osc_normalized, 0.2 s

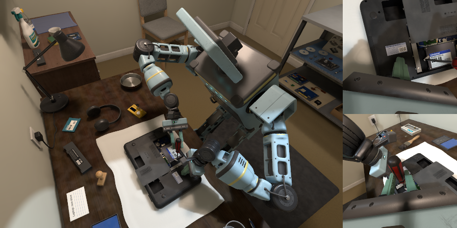R 467 113 156, 33 80 -49, 92 -38 0, 26. L 481 196 52, 39 -19 -90, -42 -91 1, 0. Base. Camera 756 495 923, -36 -55 -75, -85 53 2

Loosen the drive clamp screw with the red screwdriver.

[0.006, -0.005, 0.000, -0.004, 0.004, 0.199, 0.99, 0.000, 0.000, 0.000, 0.000, 0.000, 0.000, 1.00, 0.000, 0.000, 0.000]
